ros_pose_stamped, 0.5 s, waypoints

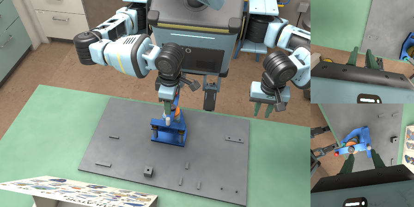R 450 -30 1104, 0 0 -100, 100 -2 0, 50. L 409 279 1083, 1 0 -100, 0 -100 0, 26. Base. Camera 1042 96 1843, -61 -18 -77, -23 97 -5
right_pose: {position: {x: 0.4503, y: -0.0298, z: 1.1038}, orientation: {x: 0.715, y: 0.699, z: 0.000, w: 0.001}}
right_gripper: {position: 0.0504}
left_pose: {position: {x: 0.4092, y: 0.2786, z: 1.0829}, orientation: {x: -1.000, y: 0.002, z: -0.005, w: 0.002}}
left_gripper: {position: 0.0255}
base: {forward: 0.0000, left: 0.0000, turn_left: 0.000}

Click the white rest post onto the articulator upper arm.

right_pose: {position: {x: 0.3737, y: -0.0194, z: 1.1745}, orientation: {x: 0.715, y: 0.699, z: -0.001, w: 0.001}}
right_gripper: {position: 0.0777}
left_pose: {position: {x: 0.4088, y: 0.2787, z: 1.0831}, orientation: {x: -1.000, y: 0.002, z: -0.006, w: 0.002}}
base: {forward: 0.0001, left: 0.0000, turn_left: 0.000}
